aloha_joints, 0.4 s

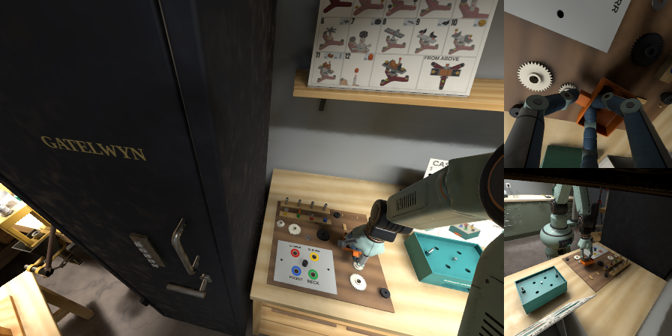R joints 8 25 122 1 20 1, 429 -68 917, 13 -3 -99, 98 -17 13, 14, tips 0 -22 147, 8 9 143, -7 9 143. Torso joints 305. Base. Camera 53 227 1567, 74 15 -65, 20 -98 0
[0.148, 0.439, 2.128, 0.016, 0.348, 0.010, 0.10, 0.000, -0.022, 0.147, 0.008, 0.009, 0.143, -0.007, 0.009, 0.143, 0.305, 0.000, 0.000, 0.000]

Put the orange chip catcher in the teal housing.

[0.310, 0.360, 2.255, 0.044, 0.403, -0.213, 0.00, 0.000, -0.006, 0.140, 0.004, -0.003, 0.138, -0.003, -0.004, 0.137, 0.305, 0.000, 0.000, 0.000]
